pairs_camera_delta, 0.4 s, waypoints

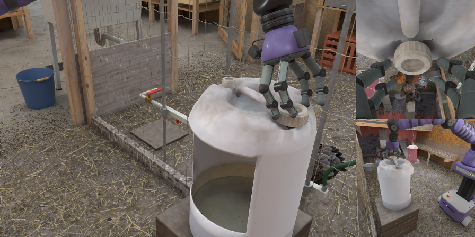R 230 -26 642, 27 96 8, 82 -27 50, 72, tips 18 -46 147, 18 42 147, -18 40 146, -18 -41 147. Camera 1057, 0 -87 -49

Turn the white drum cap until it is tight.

position x=+3 y=-7 z=-2 rotation rx=+0.0 ry=-14.1 rz=-7.8 grip=-2 thumb thumb_x=+0 thumb_y=+3 thumb_z=+0 index index_x=+0 index_y=+1 index_z=+0 middle middle_x=+0 middle_y=+2 middle_z=+0 ring ring_x=+0 ring_y=-1 ring_z=+0
